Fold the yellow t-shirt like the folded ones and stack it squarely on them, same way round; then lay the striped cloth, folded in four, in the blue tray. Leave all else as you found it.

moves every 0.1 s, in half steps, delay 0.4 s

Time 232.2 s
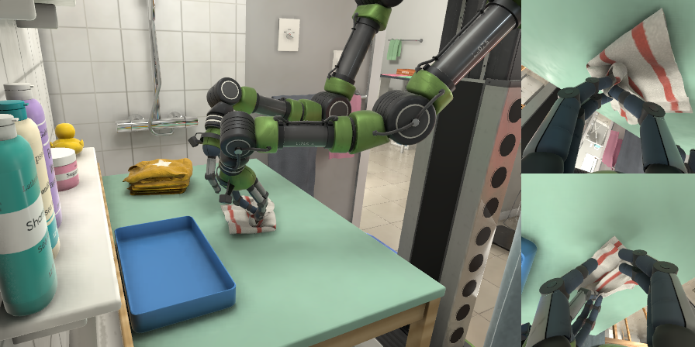C519 R480591475511599501539495592029t500476645i512523646m488523646e559548526 L505599453547585523420531551000t500509644i512497646m488502645e579535437

R552488532494504505500i500496500m500496500
R552494532494504505500t500503500i500496500m500496500
R551498530496504504500t500503499m500498500
R551504530496502504500t500510496i500493498m500493498
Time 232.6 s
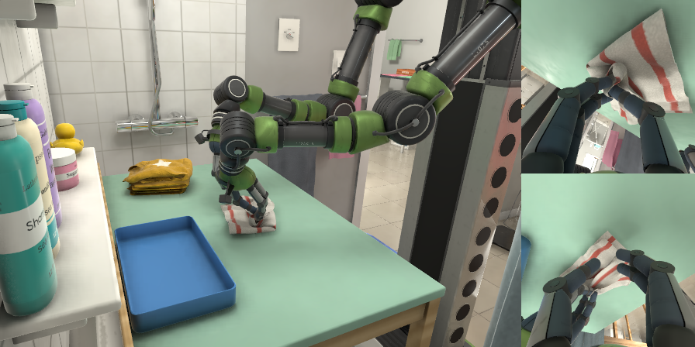C519 R485589479510600498541497591020t500481645i512519646m488519646e565551530 L505599453547585523420531551000t500509644i512497646m488502645e579535437

R550508528498502505500t500503499i500498499m500499499
R550514528498500505500t500506498i500495498m500495498
R549520527498500505500t500495502i500503501m500502501
R548522525498500505500t500495502
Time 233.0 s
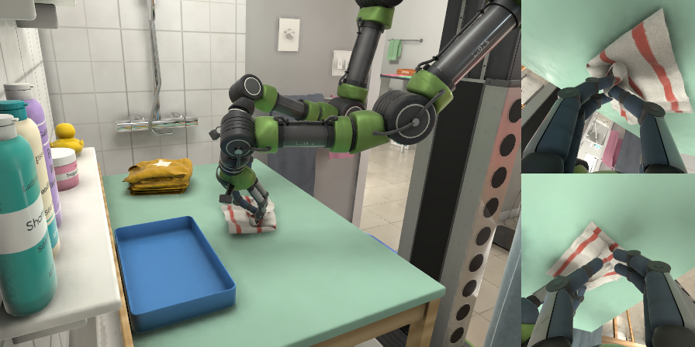C519 R493589483507600495543501591011t500486644i512514646m488515646e575553534 L505599453547585523420531551000t500509644i512497646m488502645e578535437

R536518518
Rm500501501
hold
hold
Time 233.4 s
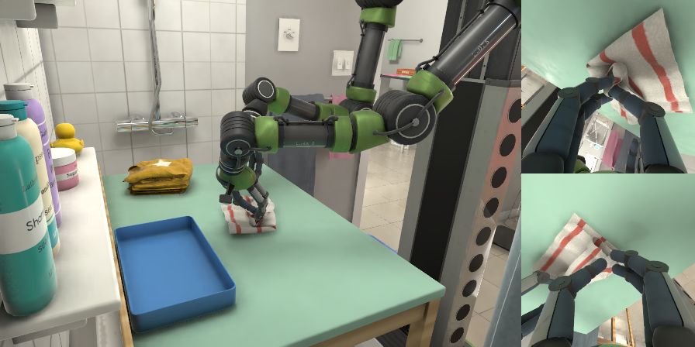C519 R500591487504600494543504590009t500487644i512513646m488513646e584555538 L505599453547585523420531551000t500509644i512497646m488502645e578535437

hold
R516500496493506504500t500495500i500505500m500505500
R529498494485510510500t500487500i500513500m500513500
R539498494478516514500t500485500i500515500m500515500 L504498500
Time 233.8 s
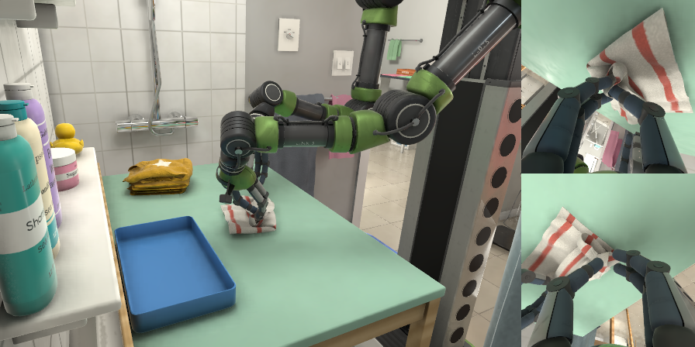C519 R503593489503600494543504590013t500485645i512515646m488514646e587555540 L505599453547585523420531551000t500509644i512497646m488502645e578535437

R543496492477516516500
R540496491476518514500
R537498488474518515500
R534498487474518515500
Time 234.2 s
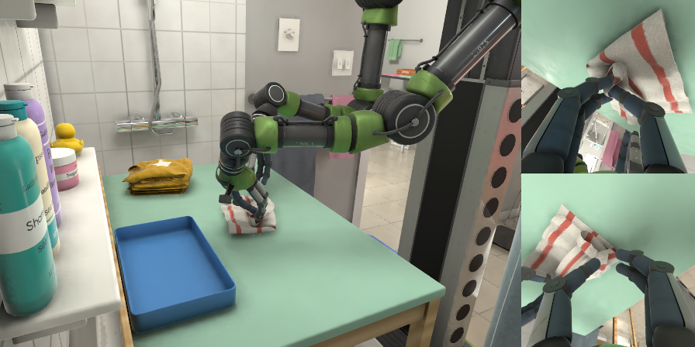C519 R505593488499599488546511588032t500475645i512524646m488524647e593555542 L505599453547585523420531551000t500509644i512497646m488502645e578535437

R532500488475518517500
R529498487475518517500
R527500486475518517500
R524500486474518515500
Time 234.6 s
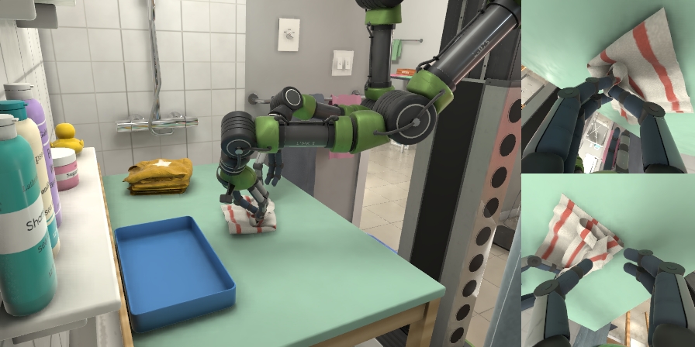C519 R511593486489596476553526581044t500469645i512530646m488530647e605554547 L505599453547585523420531551000t500509644i512497646m488502645e578535437

R521500485476518514500
R520500486476518514500
R517502485477518516500
R512510485
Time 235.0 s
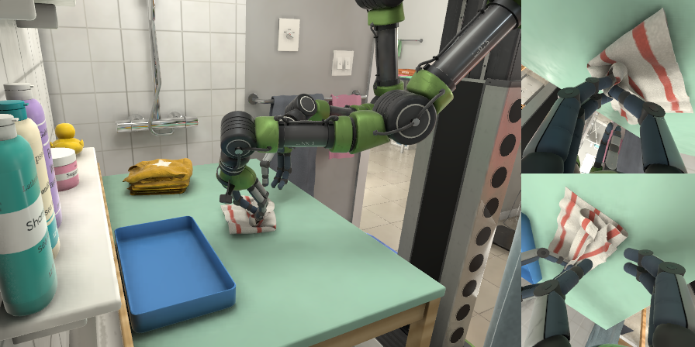C519 R515592483478591465557541571044t500469645i512530646m488530647e615551553 L505599453547585523420531551000t500509644i512497646m488502645e578535437

R509518482490508507500
R505530479
R503538479
R498540479
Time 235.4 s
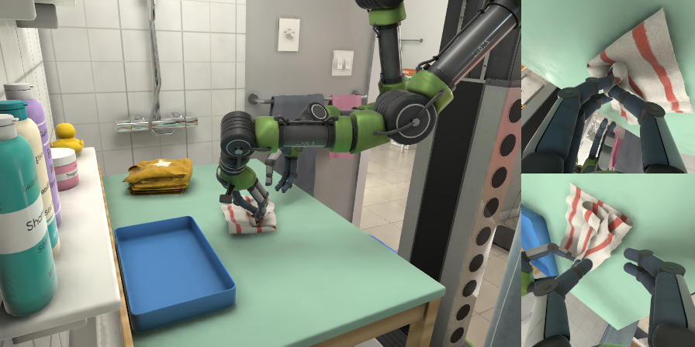C519 R517593481468584457559554560044t500469645i512530646m488530647e621548558 L505599453547585523420531551000t500509644i512497646m488502645e578535437

R495534482
R492522484
R488510486
R485504488
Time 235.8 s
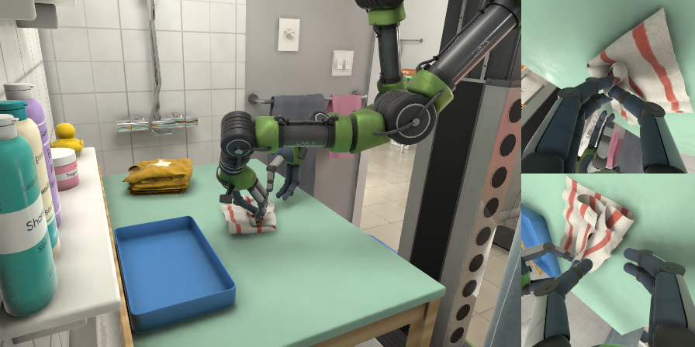C519 R517598478466583456560555558044t500469645i512530646m488530647e619549559 L505599453547585523420531551000t500509644i512497646m488502645e578535437

R482500487
R479498486
R478496487
R479492490
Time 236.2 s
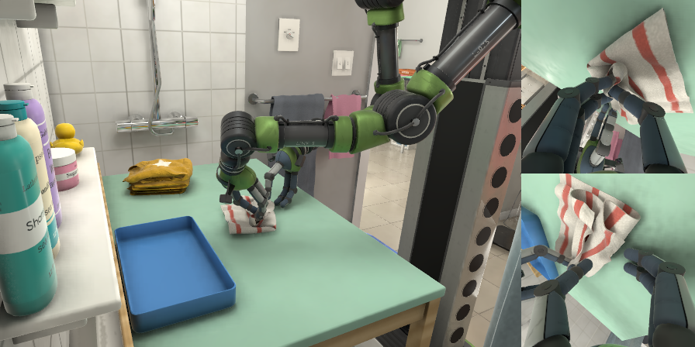C519 R515601475466583456560555558044t500469645i512530646m488530647e616550558 L505599453547585523420531551000t500509644i512497646m488502645e578535437

R478486493
R479482495
R479480497
R479484497
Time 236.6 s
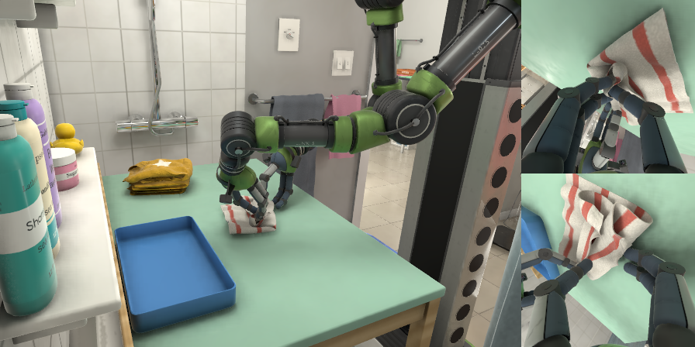C519 R512601473466583456560555558044t500469645i512530646m488530647e613551556 L505599453547585523420531551000t500509644i512497646m488502645e578535437

R476490497
R474496497
R474500497
R472500498
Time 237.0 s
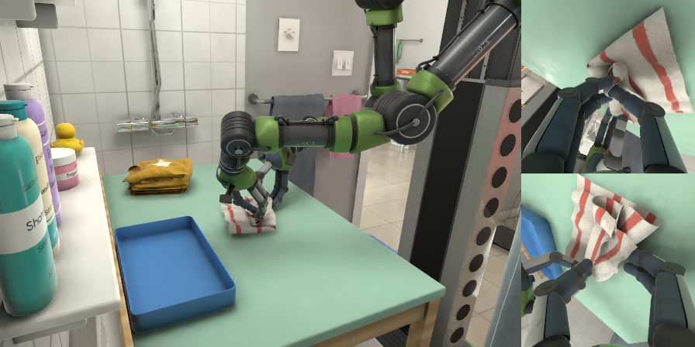C519 R508598473466583456560555558044t500469645i512530646m488530647e611552553 L505599453547585523420531551000t500509644i512497646m488502645e578535437

R473502500
R480502501
hold
hold
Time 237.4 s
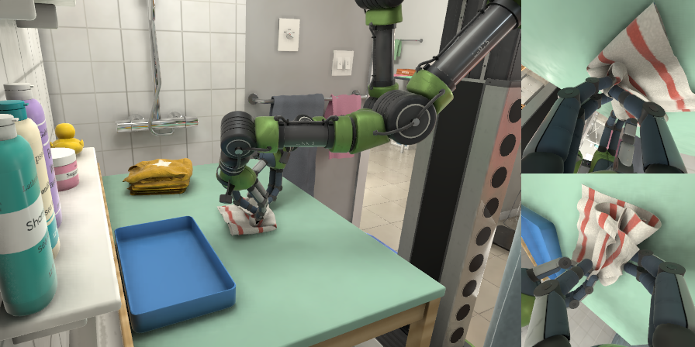C519 R504598472466583456560555558044t500469645i512530646m488530647e608553551 L505599453547585523420531551000t500509644i512497646m488502645e578535437

hold
R502498499
hold
hold
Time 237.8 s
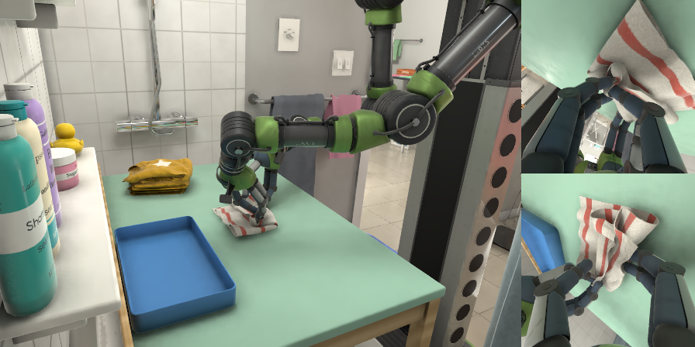C519 R501598473466583456560555558044t500469645i512530646m488530647e606553549 L505599453547585523420531551000t500509644i512497646m488502645e578535437

R499500498507496492500t500504500i500496500m500496500
R497500499513492482500i500497500m500497500
R493500499518490473500t500514496i500489498m500489497
R491502500520490469500t500503500i500498500m500497500
R491502500522490469500t500512497i500490498m500490498
R493502499524488468500t500495502i500503501m500503501
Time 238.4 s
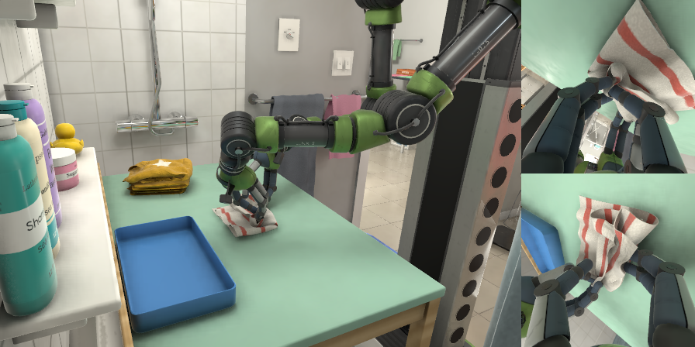C519 R501598472469585457560552561040t500471645i512528646m488528647e604554549 L505599453547585523420531551000t500509644i512497646m488502645e578535437

R493502499524488468500
R493500499524488468500
R491500500525488469500m500503501
R491500500523488470500
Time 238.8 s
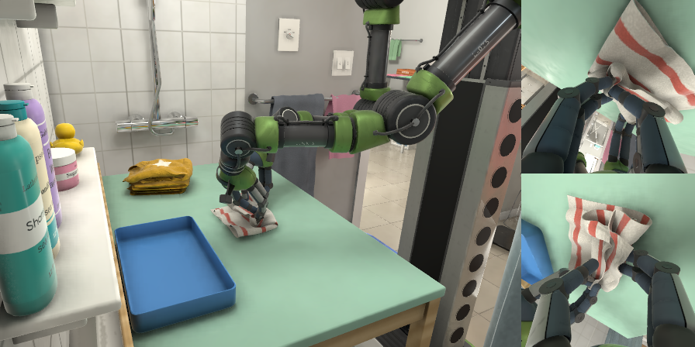C519 R500599472486593466564535569023t500481644i512521645m488520645e596555544 L505599453547585523420531551000t500509644i512497646m488502645e578535437

R491502500523488470500t500499500
R493502499521490471500
R496500500516492478500
hold
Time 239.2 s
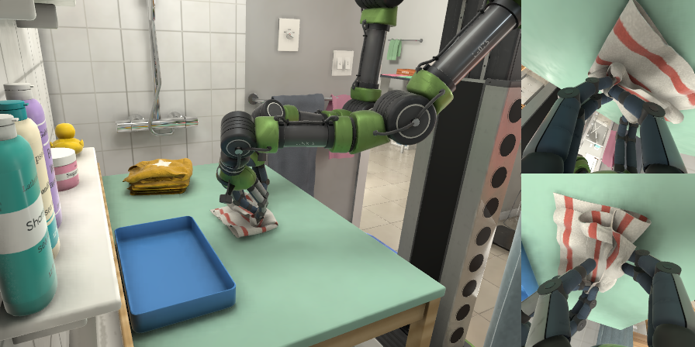C519 R499600472504597478563515576035t500474645i512526646m488526646e584555538 L505599453547585523420531551000t500509644i512497646m488502645e579535437

R502498499504498494500
hold
hold
hold
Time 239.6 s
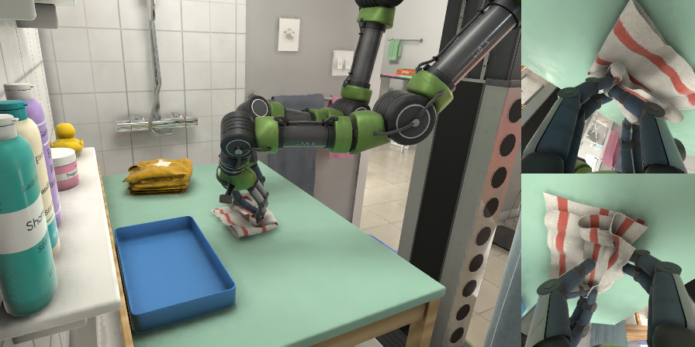C519 R498600473518598487560499580036t500473645i512526646m488526647e576553533 L505599453547585523420531551000t500509644i512497646m488502645e579535437

R500502500t500504500i500496500m500496500
R498506501t500505500m500495500
R498506501t500505500i500495500m500495500
R498506501t500505500i500495500m500495500
R497502499t500505500i500495500m500495500
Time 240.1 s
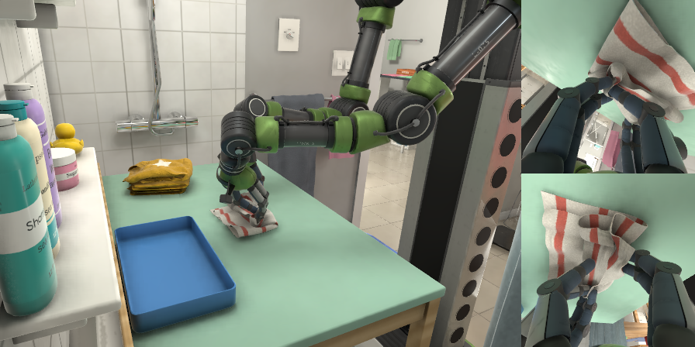C519 R498600473519597488560498580036t500473645i512526646m488526647e575553533 L505599453547585523420531551000t500509644i512497646m488502645e579535437

R497502499t500505500i500495500m500495500
R497500499t500505500i500495500m500495500
R498498501t500505500i500495500m500495500
R498498501t500505500i500495500m500495500
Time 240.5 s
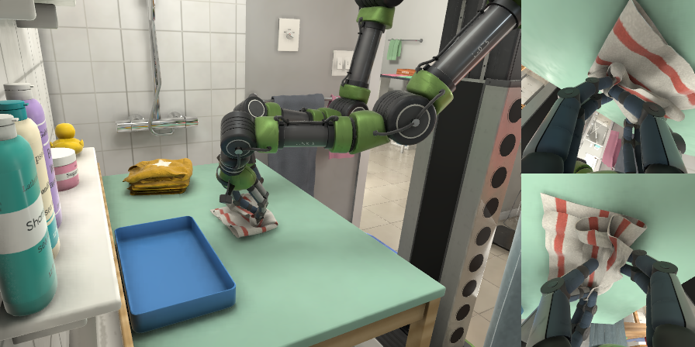C519 R498601473519597488560498580025t500479645i512521646m488520647e574553533 L505599453547585523420531551000t500509644i512497646m488502645e579535437

R496498502t500505500i500495500m500495500
R496498500t500505500i500495500m500495500
R496498500t500505500i500495500m500495500
R496498500t500505500i500495500m500495500
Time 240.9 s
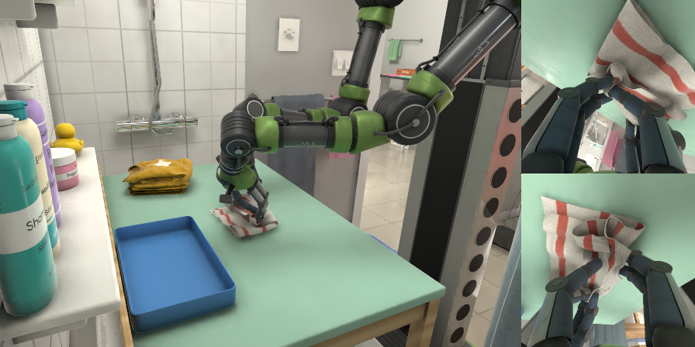C519 R497601473519597488560498580013t500485645i512516647m488515647e574553533 L505599453547585523420531551000t500509644i512497646m488502645e579535437

Rt500505500i500494500m500494500
R498498501t500506500i500494500m500494500
Rt500506499i500494499m500494499
Rt500502499i500492499m500493499
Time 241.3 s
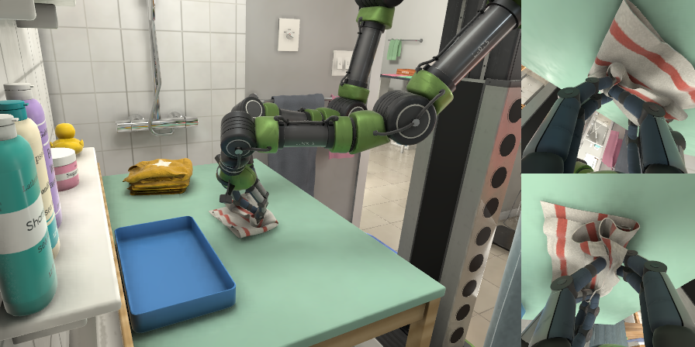C519 R496601473519597488560498580003t500490646i512511647m488509647e573553532 L505599453547585523420531551000t500509644i512497646m488502645e579535437

Ri500491498
Rt500516492i500488494m500488494
Rt500528485i500480489m500480489
Rt500536476i500474483m500473483
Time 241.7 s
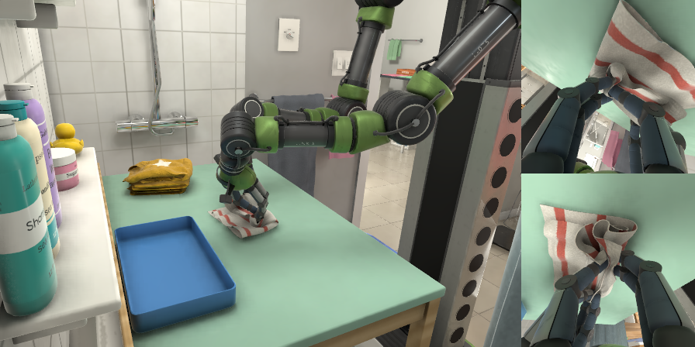C519 R495601473519597488560498580000t500492647i512509648m488507648e573553532 L505599453547585523420531551000t500509644i512497646m488502645e579535437

Ri500474484
Rt500533478i500475485
Rm500474484
hold
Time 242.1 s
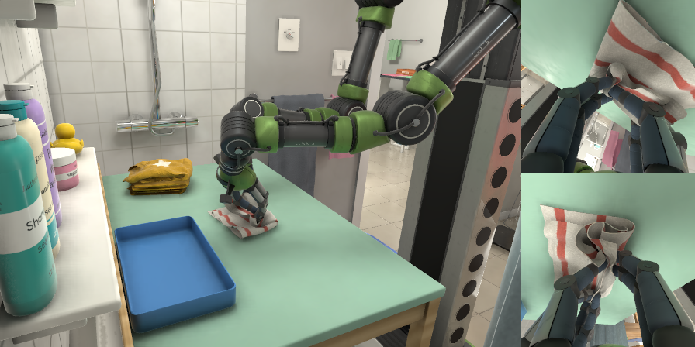C519 R495601473519597488560498580000t500493646i512506647m488505648e573553532 L505599453547585523420531551000t500509644i512497646m488502645e579535437

hold
R500484500503498496500 L504490500
R497470499505498488500 L504480500
R496460496506496486500 L504476500
R494460496507496483500 L504476500
R493466495506496481500 L506480499
R493470495506496481500 L506482499
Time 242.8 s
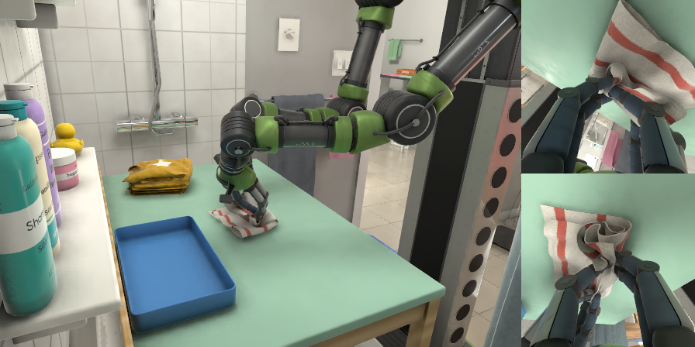C519 R495601473520597488560497580000t500494646i512505647m488504647e572553531 L505599453547585523420531551000t500509644i512497646m488502645e579536437

R493478495506496481500 L504486500
R493484495506496481500
R490492494506498481500 L504496498
R489498492507498483500 L501500497
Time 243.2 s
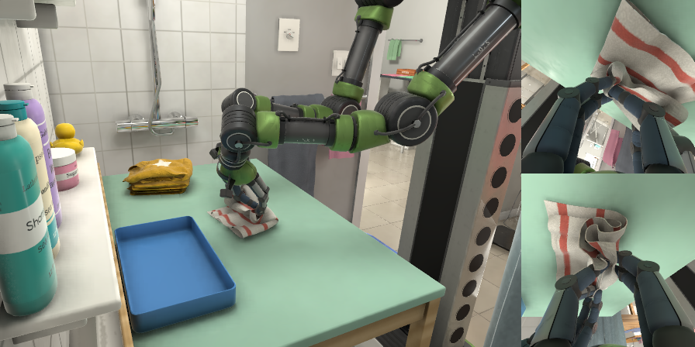C519 R494595472529595492558489581000t500494646i512505647m488504647e565551528 L505595453547585523420530551000t500509644i512497646m488502645e580536437

R487504491507496483500 L500504496
R487508491507496483500 L496508493
R486514489506496481500 L494512492
R483520488506496481500 L491516491
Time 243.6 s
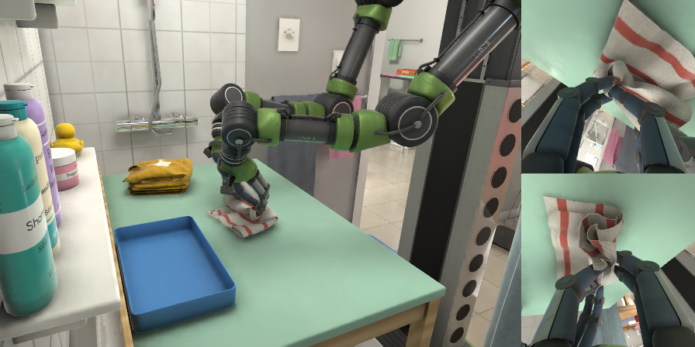C519 R493593471539592496554481582000t500494645i512505647m488504647e558548525 L505594453547585523420530551000t500509644i512497646m488502645e580536437

R483526488506496481500 L488520490
R483530488507496483500 L488522490
R487524493 L492518493
R493514495
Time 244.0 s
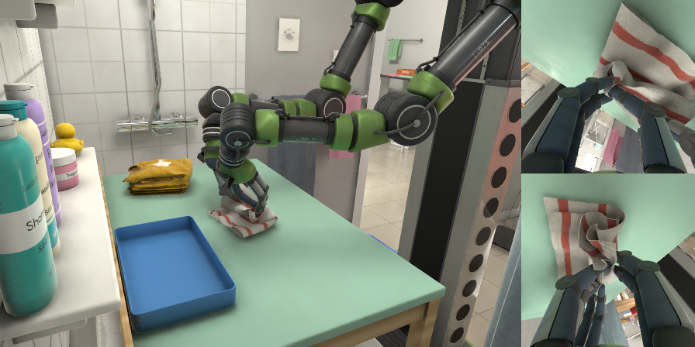C519 R491594470548588500551473582000t500494645i512505647m488504647e550544522 L504595452547585523420531551000t500509644i512497646m488502645e578535436

hold
L504500498
hold
hold
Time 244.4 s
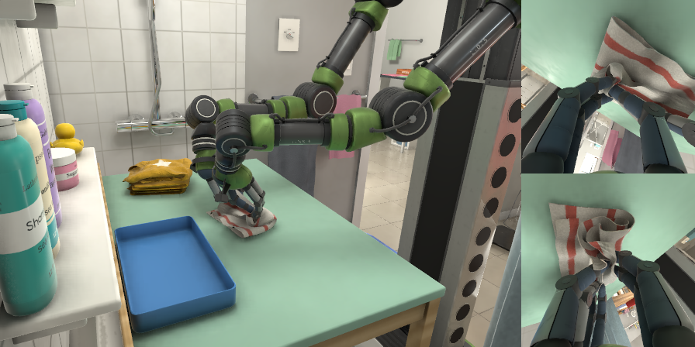C519 R489599468555583504546466582000t500494645i512505647m488504647e544539518 L502599451547585523420531551000t500509644i512497646m488502645e576533436

R507488505497500504500 L508488503497500504500
R513478509495500507500 L513476507495500507500
R521470514492500511500 L517466512492502511500
R525468519490500512500 L522464516490502512500
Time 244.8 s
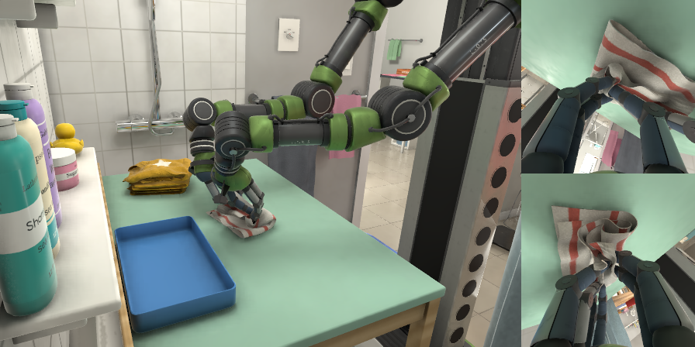C519 R489599468556583504546465582000t500494645i512505647m488504647e544539518 L502599451547585523420531551000t500509644i512497646m488502645e576533436

R526470520490500512500 L524468517491500513500
R526474520492500511500 L525472519490500512500
R527478522492500511500 L525476519492500511500
R529480521493500513500 L527478518492500511500
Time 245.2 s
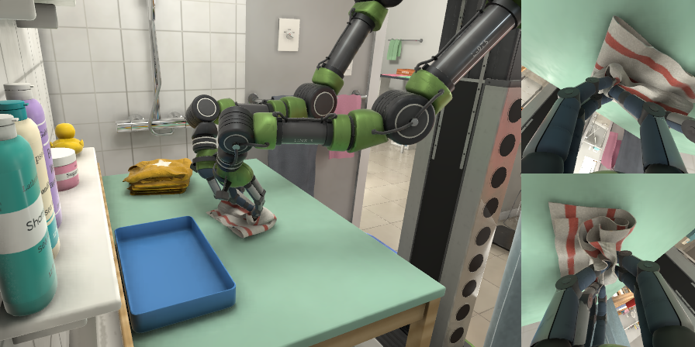C519 R490596469552585502547469583000t500494645i512505647m488504647e549543521 L503596452544587521419529550000t500509644i512497646m488502645e581537437

R532482524493500513500 L529480521492500511500
R535484525493500513500 L531480522493500513500
R536486527492500511500 L534482523493500513500
R537488528492500511500 L535484525493500513500
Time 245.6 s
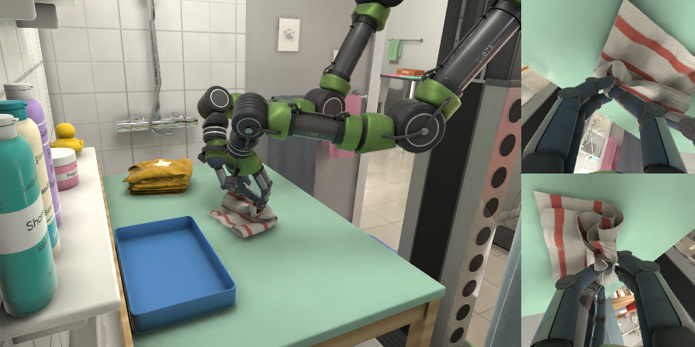C519 R494593472547588497549476584000t500494645i512505647m488504647e556547525 L507592454538591516417526549000t500509644i512497646m488502645e587541439

R539490528490500512500 L537488524490500512500
R537492528492500511500 L535490525492500511500
R529496521t500531479 L527494518493500508500
R518498513497500504500
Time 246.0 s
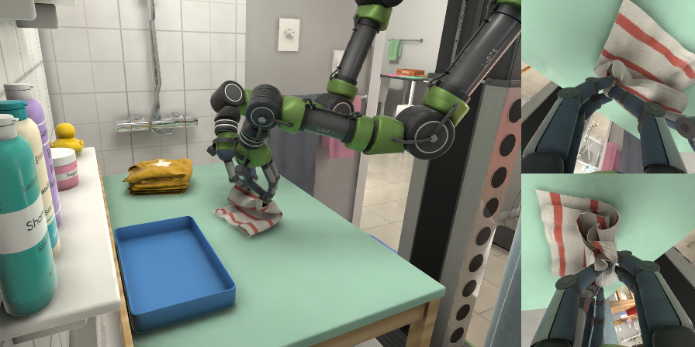C519 R499590476541591494550483585000t500494645i512505647m488504647e564551529 L511589458532594513415522548000t500509644i512497646m488502645e595546441

hold
hold
hold
hold
